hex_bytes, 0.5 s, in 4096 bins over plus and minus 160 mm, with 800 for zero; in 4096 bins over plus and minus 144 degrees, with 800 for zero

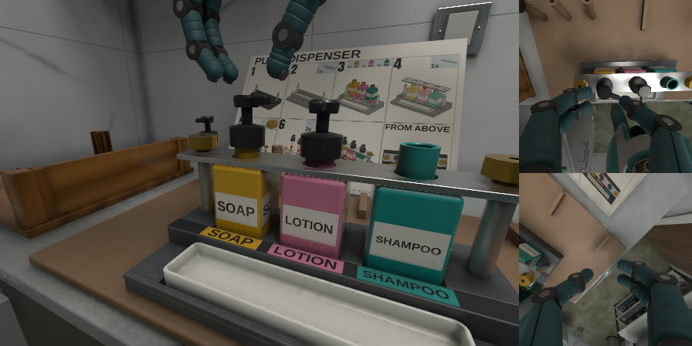R 310 -20 235, 0 100 1, 94 0 35, 33, tips 0 -26 145, 12 24 146, -12 24 147. L -10 -30 217, 0 100 0, 87 0 -49, 37, tips 0 28 145, 12 -27 146, -12 -26 146. Base. Head 4 17. Camera 166, 0 30 95, 100 0 0

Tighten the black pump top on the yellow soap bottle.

800800800800800800BCA8008008008008008008008008008157EE7FA7FE7FF492B48800800800800800800800800800800800800800800
